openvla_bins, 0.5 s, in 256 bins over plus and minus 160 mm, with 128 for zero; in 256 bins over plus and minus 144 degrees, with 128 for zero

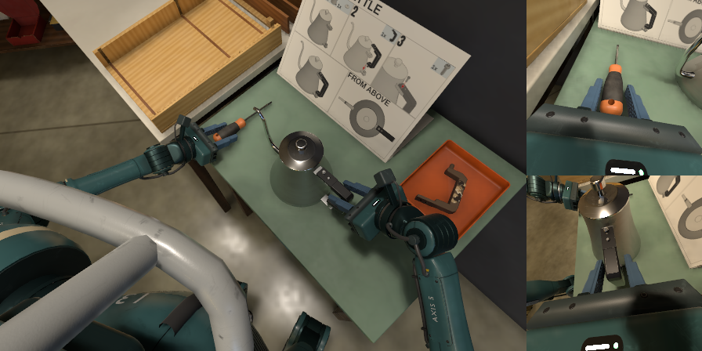R 168 37 687, -47 -27 84, 73 -65 19, 36. L -100 -120 902, 75 -39 54, 62 69 -36, 41. Base. Camera 782, -11 -39 -91

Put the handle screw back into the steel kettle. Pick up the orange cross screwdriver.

128 128 128 128 128 128 0 128 128 128 128 128 128 3 128 128 128
